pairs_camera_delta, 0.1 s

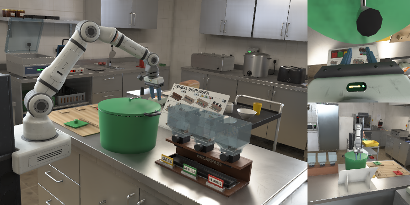R 13 -30 1756, 13 91 40, -69 -21 70, 42. Base. Camera 641, 5 -97 -25

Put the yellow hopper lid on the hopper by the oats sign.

position x=-15 y=+12 z=+49 rotation rx=-2.8 ry=-1.3 rz=+2.2 | base forward=+0 left=+0 turn_left=+0.0
